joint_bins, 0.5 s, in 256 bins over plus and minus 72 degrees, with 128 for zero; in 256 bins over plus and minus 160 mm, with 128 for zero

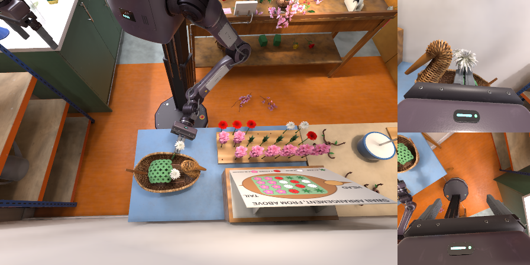R joints -17 146 48 112 -79 54 151, 401 -192 537, 0 -1 -100, 0 -100 1, 110. L joints -25 35 -24 105 42 4 50, 487 304 188, 99 12 -3, 12 -93 35, 2. Torso joints 920. Base. Camera 658 494 960, -34 -16 -92, -39 92 -2

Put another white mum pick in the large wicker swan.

128 128 128 128 128 128 128 255 134 127 129 125 124 124 128 1 128 128 128 128
